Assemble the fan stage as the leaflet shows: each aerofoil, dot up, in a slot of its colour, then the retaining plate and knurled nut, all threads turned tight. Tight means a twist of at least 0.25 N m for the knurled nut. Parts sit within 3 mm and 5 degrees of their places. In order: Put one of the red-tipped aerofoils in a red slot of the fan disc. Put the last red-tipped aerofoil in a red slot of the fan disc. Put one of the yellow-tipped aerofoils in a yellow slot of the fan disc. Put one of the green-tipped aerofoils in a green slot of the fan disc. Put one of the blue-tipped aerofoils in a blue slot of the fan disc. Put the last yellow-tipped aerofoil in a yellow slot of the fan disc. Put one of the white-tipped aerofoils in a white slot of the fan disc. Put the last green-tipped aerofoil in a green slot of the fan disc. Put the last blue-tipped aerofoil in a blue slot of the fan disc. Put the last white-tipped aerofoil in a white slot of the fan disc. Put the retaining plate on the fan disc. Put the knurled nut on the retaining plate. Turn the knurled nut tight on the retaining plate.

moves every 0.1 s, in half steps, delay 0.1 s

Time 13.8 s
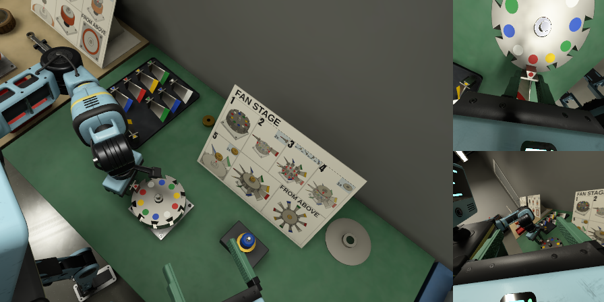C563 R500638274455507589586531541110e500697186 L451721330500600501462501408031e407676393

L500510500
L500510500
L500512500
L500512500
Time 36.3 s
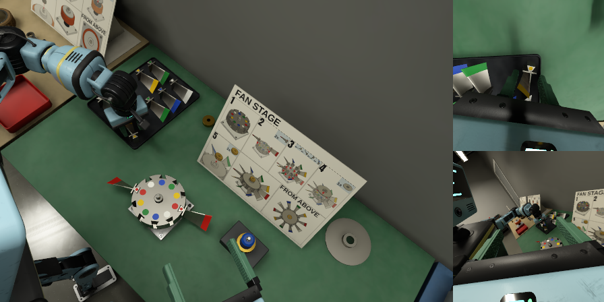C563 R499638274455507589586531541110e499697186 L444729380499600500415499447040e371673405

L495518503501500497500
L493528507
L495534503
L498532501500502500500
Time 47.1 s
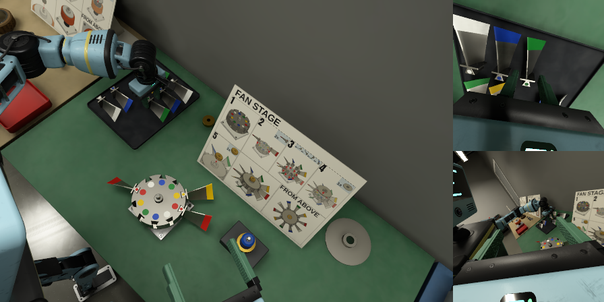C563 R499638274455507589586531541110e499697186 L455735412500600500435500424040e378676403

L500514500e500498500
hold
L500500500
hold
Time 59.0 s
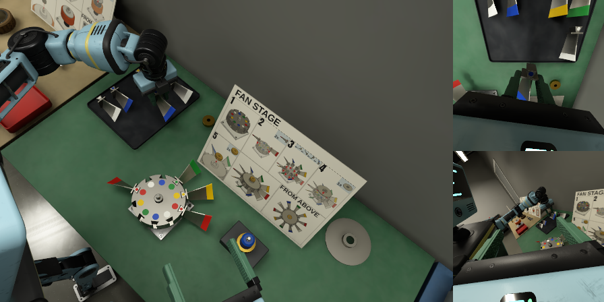C563 R499638274455507589586531541110e499697186 L466707391500600500584500554031e391669401

L506500390498524501500
L506500392497524499500e533492489
L506500392499524498500e535482488
L505498391500526500500e545488481
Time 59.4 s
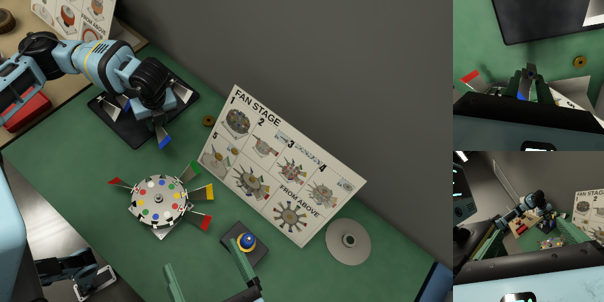C563 R499638274455507589586531541110e499697186 L466707367500600500592500538031e398668399

L505500391498526501500e553498476
L506500392498524501500
L507500394500524500500
L506498392499524498500e561480462
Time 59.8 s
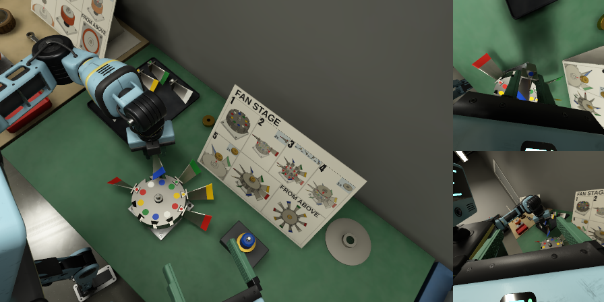C563 R500638274455507589586531541110e499697186 L467707344500600500598500520031e411668392

L505500391499522498500e562474459
L504500394500520500500e563484451
L504504394500518500500
L505504395500518500500
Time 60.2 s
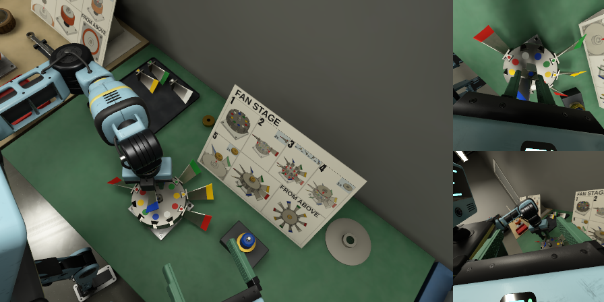C563 R499638274455507589586531541110e499697186 L468707321500600500600500504031e425664381

L505522407498516501500
L504532424497512499500
L501534450499508498500
L499528477
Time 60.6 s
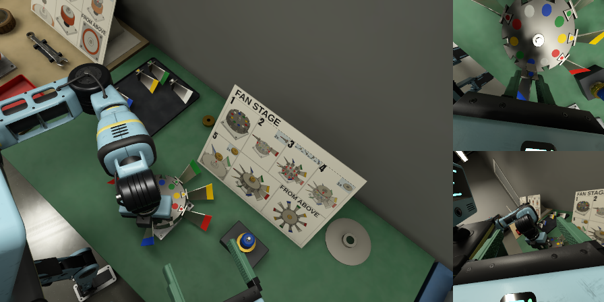C563 R500638274455507589586531541110e499697186 L468712302500600499600500494031e434668371

L500518493
L502508499
hold
hold
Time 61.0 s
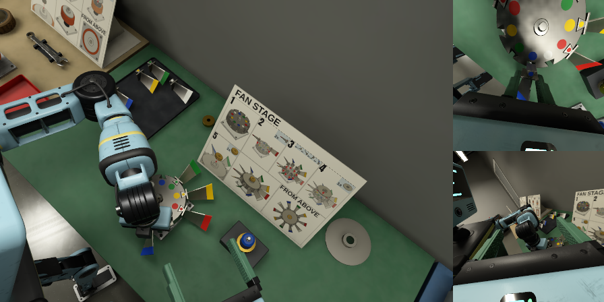C563 R499638274455507589586531541110e499697186 L469716300501600500600499493031e434669370

hold
L500502500500502500500
L500506500501502502500
L500508500
L500508500
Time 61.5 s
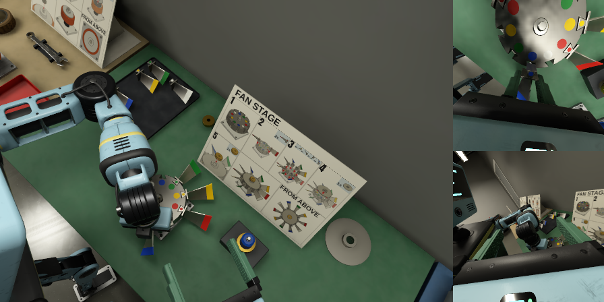C563 R499638274455507589586531541110e499697186 L469717300500600500600500492031e434670369

L500508500
L500508500
L500508500
L500510500
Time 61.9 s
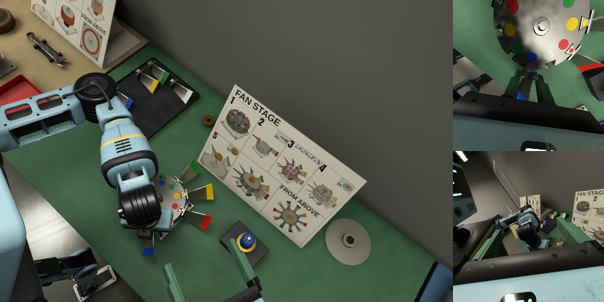C563 R499638274455507589586531541110e499697186 L469718300500600500600500492031e434671369

L500512500
L500512500
L500510500
L500510500
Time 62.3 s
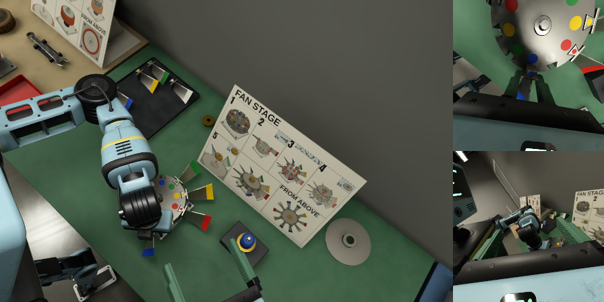C563 R499638274455507589586531541110e499697186 L469721300500600500600500492031e434672369

L500512500
L500512500
L500512500
L500510500
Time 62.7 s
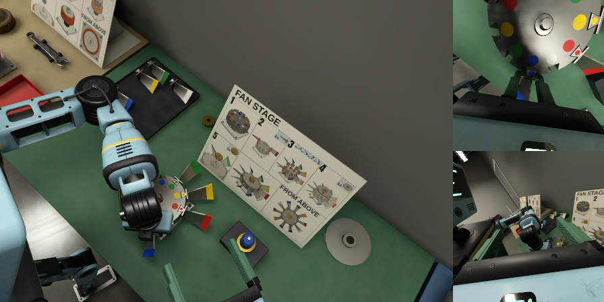C563 R499638274455507589586531541110e499697186 L469723300500600500600500492031e433673369

L500510500
L500510500
L500512500
L500510500
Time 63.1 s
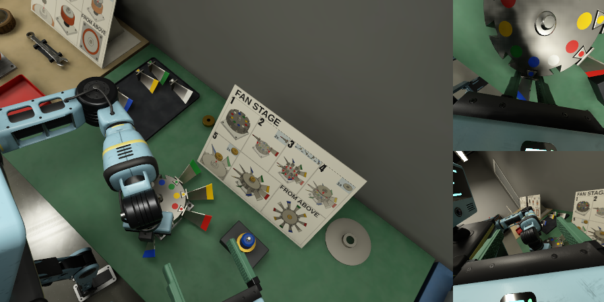C563 R499638274455507589586531541110e499697186 L469726300500600500600500492031e433675369

L500506500
hold
hold
L500500500
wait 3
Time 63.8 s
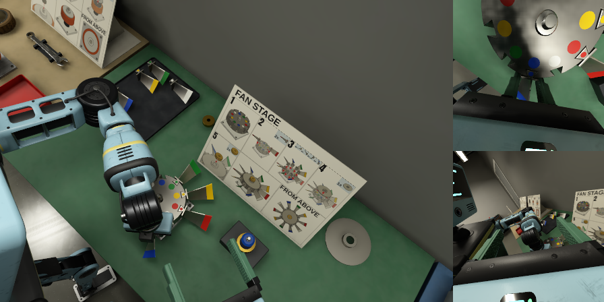C563 R499638274455507589586531541110e499697186 L469726300500600500600500492031e433675369

L500500500500500500510
L500500500500500500509
hold
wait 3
L500486500
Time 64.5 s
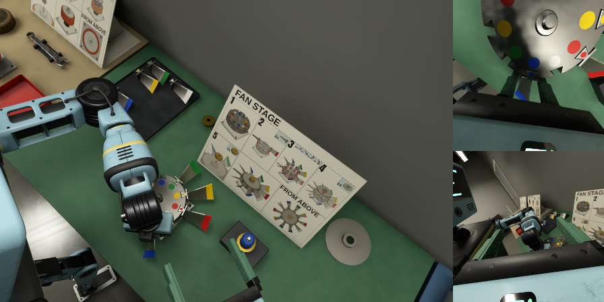C563 R499638274455507589586531541110e499697186 L469726300500600500600500492040e433675369

L499468503
L497442518500498500500
L492426540500494500500
L486440572500488500500
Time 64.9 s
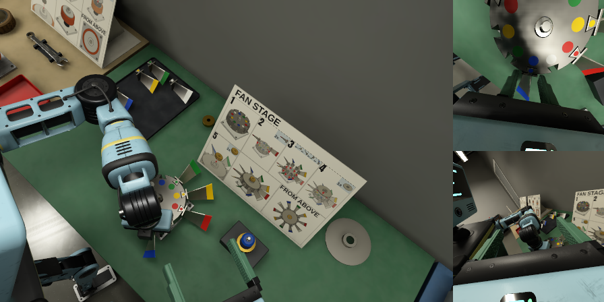C563 R500638274455507589586531541110e499697186 L468718303500600500600500493040e432669373

L481466594500486500500
L480486607500484500500
L479496610500482500500
L478502608499480503500
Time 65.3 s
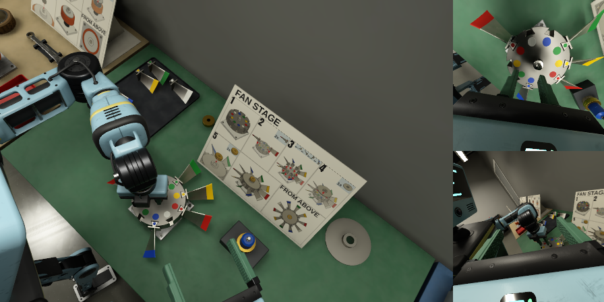C563 R499638274455507589586531541110e499697186 L465711324501600500600499504040e417667388

L478500608501480502500
L479500610500480500500
L479500610500478500500
L479500610500476500500e423490535
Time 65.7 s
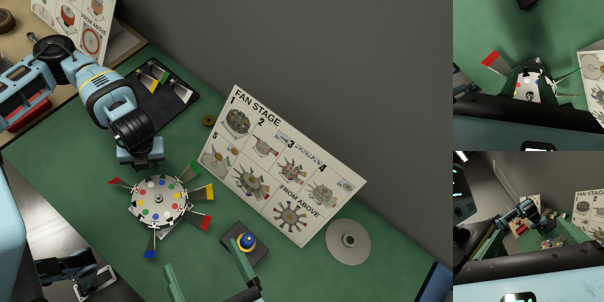C563 R499638274455507589586531541110e499697186 L460711347500600499598500519040e400667398

L481500609500476500500
L479500610500476500500
L478500608503476501500
L478500608503476501500
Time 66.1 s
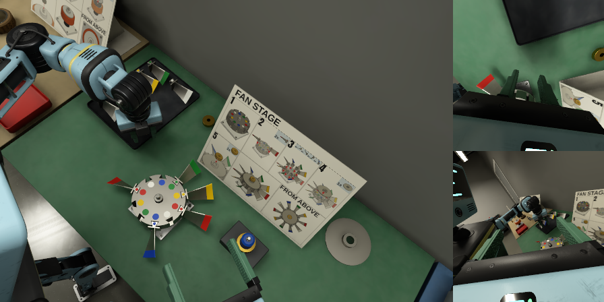C563 R499638274455507589586531541110e499697186 L456711371500600499593500537040e384666404

L479500610500476500500
L479500610500476500500
L479500610500476500500
L479500610502478499500e469490503
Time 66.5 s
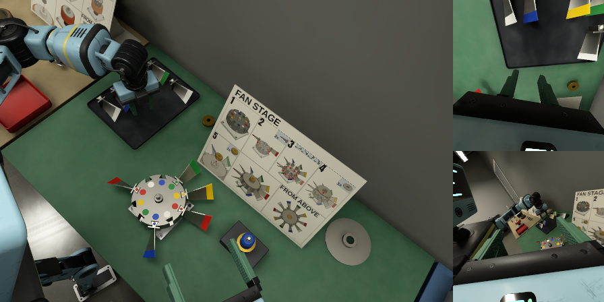C563 R499638274455507589586531541110e499697186 L452711394500600499585500553040e375666405

L481502609502478499500
L480508607502478499500
L480518607501480502500
L479528605501482502500
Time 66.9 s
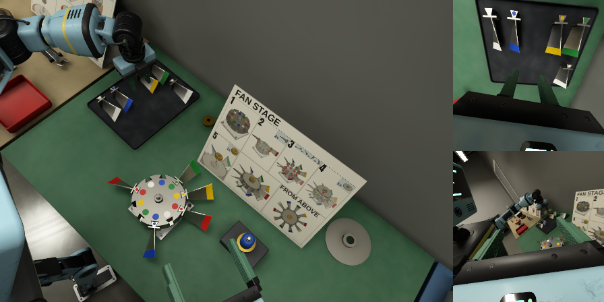C563 R499638274455507589586531541110e499697186 L448712418501600499575500566040e372665405

L481540597502484499500
L486554582502486499500
L489562561503490501500
L495554536503494501500
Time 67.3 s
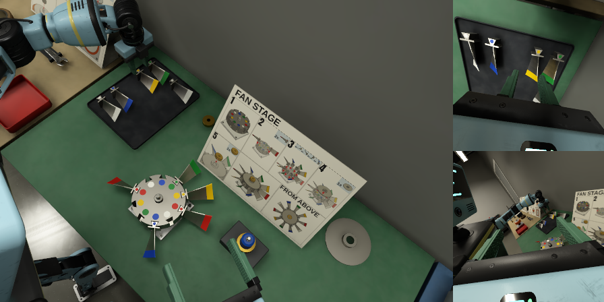C563 R499638274455507589586531541110e499697186 L445721437501600499567500574040e374668405

L498538515502496499500
L502520503
L502510499
hold
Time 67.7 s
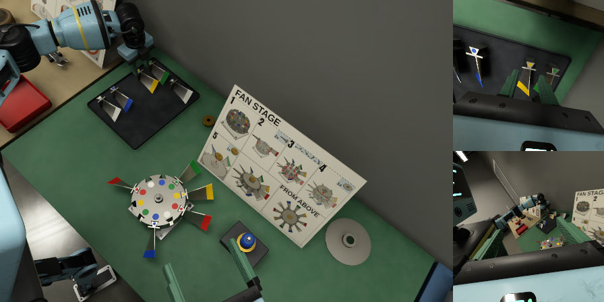C563 R499638274455507589586531541110e499697186 L444728441501600499565500576040e375670405

hold
L500500500
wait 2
L500504500
L500510500
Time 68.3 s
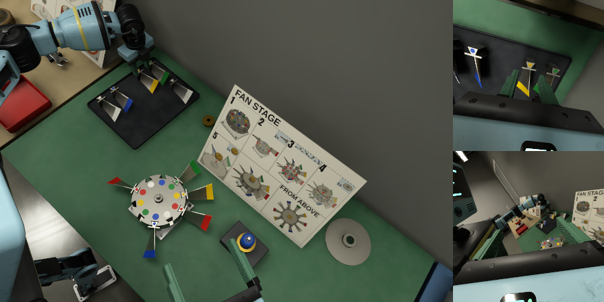C563 R499638274455507589586531541110e499697186 L444729441501600500565499576040e375670405

L497520499498498501500
L496530500
L497534502
L498532501
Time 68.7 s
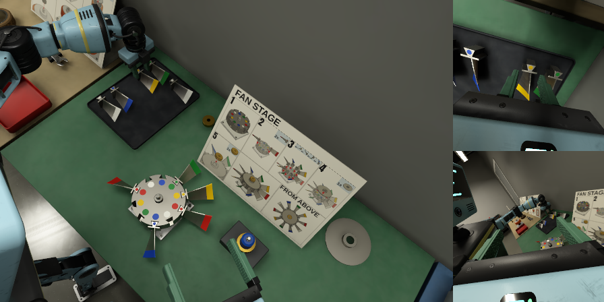C563 R499638274455507589586531541110e499697186 L444734441501600499565501576040e376673404

L500522500
L500512500
L500504500
hold
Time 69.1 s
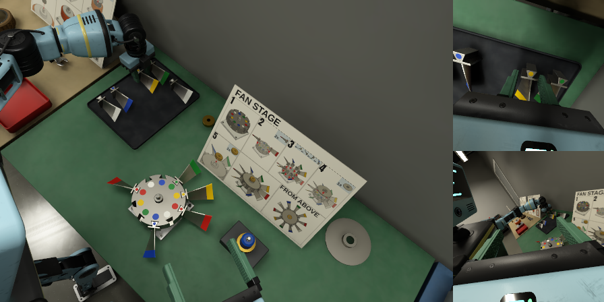C563 R499638274455507589586531541110e499697186 L444738441501600499564500576040e376674404

hold
L500500500501500502460
hold
L500500500500500500500
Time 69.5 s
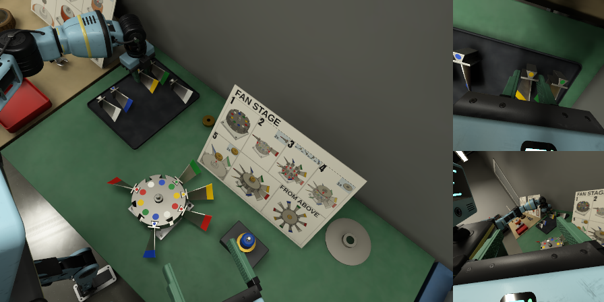C563 R499638274455507589586531541110e499697186 L444738441500600499565500576032e376674404

L500500500
hold
hold
L500486500
L502468499
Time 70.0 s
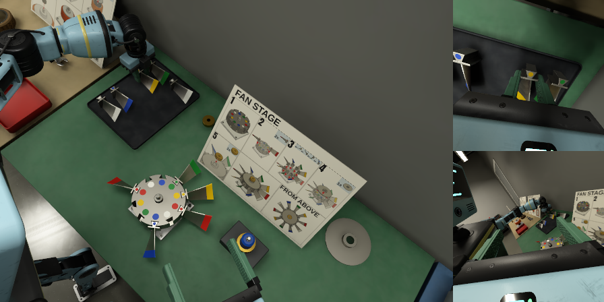C563 R499638274455507589586531541110e499697186 L444738441500600499565501576031e376674404

L501434494500506500500
L500410486500512500500e488460507
L503408460500522500500
L504424431498532501500
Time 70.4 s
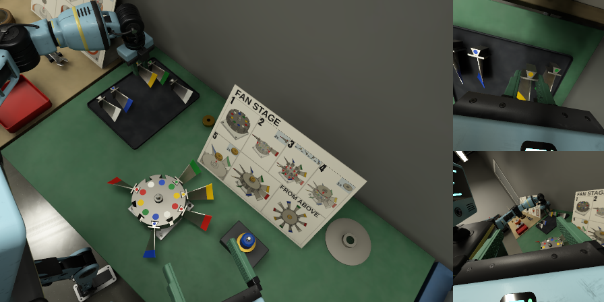C563 R499638274455507589586531541110e499697186 L444723439501600500569500572031e373667405

L506444411498542501500
L506460401498546501500
L508476396498550501500
L507488394498554501500
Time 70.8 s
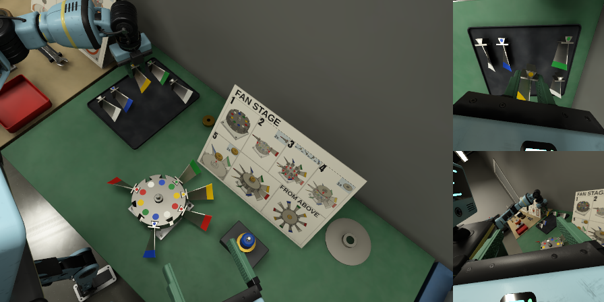C563 R499638274455507589586531541110e499697186 L445712419500600500588500547031e368664406

L506496392497556499500
L507500391497558499500
L508500393500560500500
L508500393500562500500e525498498
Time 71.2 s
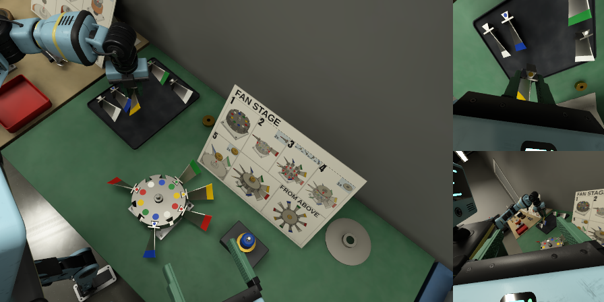C563 R499638274455507589586531541110e499697186 L445711397500600500600500507031e370665405

L508500393498562501500e534496498
L508500393498562501500
L506502392498562501500
L507500394497562499500
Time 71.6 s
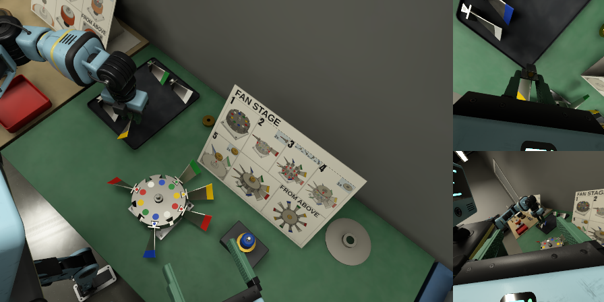C563 R499638274455507589586531541110e499697186 L447711374500600501592501461031e378665405

L507500394497560499500
L508500393500558500500
L508500393500554500500e578500477
L508498393500552500500e582498472
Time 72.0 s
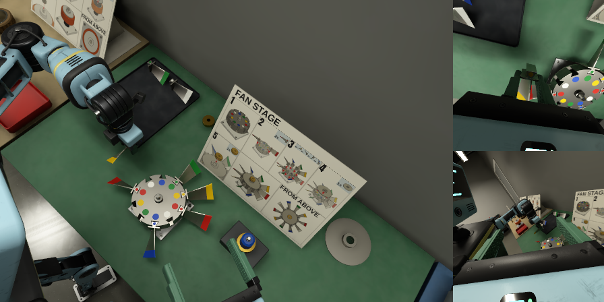C563 R499638274455507589586531541110e499697186 L448711351500600501566501425031e393666401

L507498391500550500500e584500468
L506502392498544501500e587504457
L506508401497538499500e581506452
L505516414499530498500
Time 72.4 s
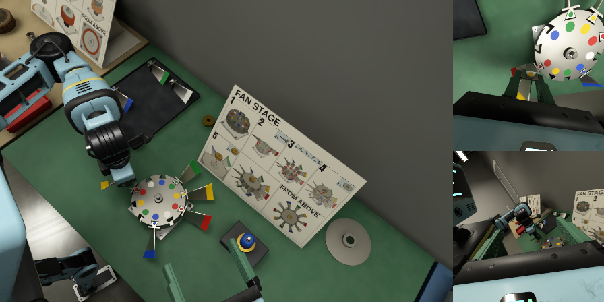C563 R499638274455507589586531541110e499697186 L449711328500600501536501407031e411667392

L503522441500520500500
L502520470500512500500
L501516490
L499508498
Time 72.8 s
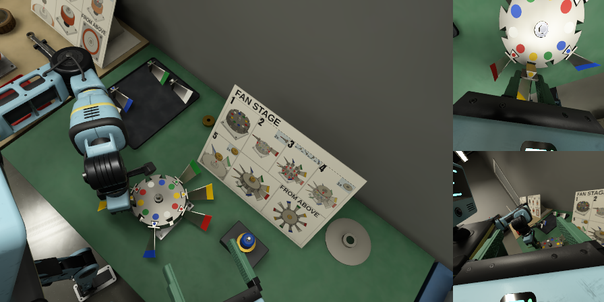C563 R499638274455507589586531541110e499697186 L450715317500600501523501403031e418670387

hold
hold
hold
L500502500498502501500
L498506501497502499500
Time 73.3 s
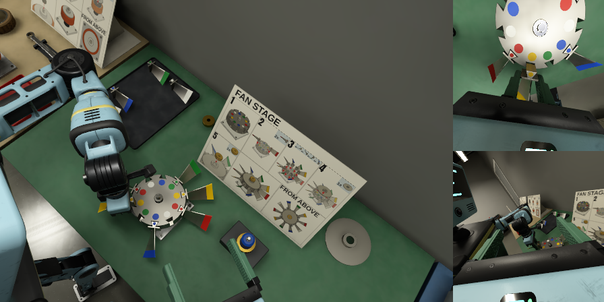C563 R499638274455507589586531541110e499697186 L449716317500600500523500403031e417670387

L498508501
L500506500
L500506500
L500506500
